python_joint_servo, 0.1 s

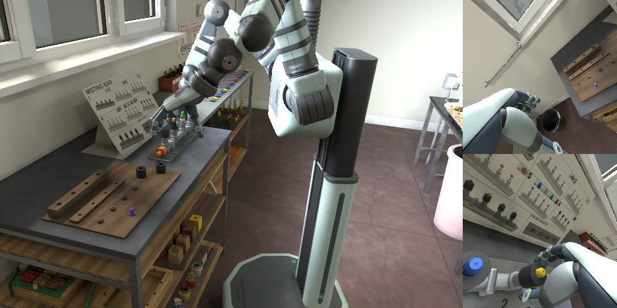R joints 132 5 5 116 38 6 53, 475 -321 113, -1 0 -100, 54 -84 -1, 44, tips 12 11 104, 20 68 105, 5 68 105, -9 34 55. L joints 160 -14 -62 125 -56 -16 -18, 407 354 344, 0 0 -100, -100 0 0, 81, tips 13 10 103, 18 -89 104, 3 -89 105, -11 -90 102. Torso joints 709. Base. Camera 349 1122 662, -7 -90 -43, -100 6 5
right.servo_j([2.297, 0.089, 0.096, 2.031, 0.658, 0.111, 0.922])
right.gripper.move(0.044)
right.move_thumb(0.012, 0.011, 0.104)
right.move_index(0.020, 0.068, 0.105)
right.move_middle(0.005, 0.068, 0.105)
right.move_ring(-0.009, 0.034, 0.055)
left.servo_j([2.797, -0.246, -1.076, 2.184, -0.983, -0.278, -0.308])
left.gripper.move(0.081)
left.move_thumb(0.013, 0.010, 0.103)
left.move_index(0.018, -0.089, 0.104)
left.move_middle(0.003, -0.089, 0.105)
left.move_ring(-0.011, -0.090, 0.102)
torso.move(0.709)
base.move(0.000, 0.000, 0.000)

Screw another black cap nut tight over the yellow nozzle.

right.servo_j([2.369, 0.223, -0.014, 2.134, 0.385, 0.383, 0.391])
right.move_thumb(0.012, 0.012, 0.104)
left.servo_j([2.798, -0.247, -1.076, 2.184, -0.982, -0.277, -0.308])
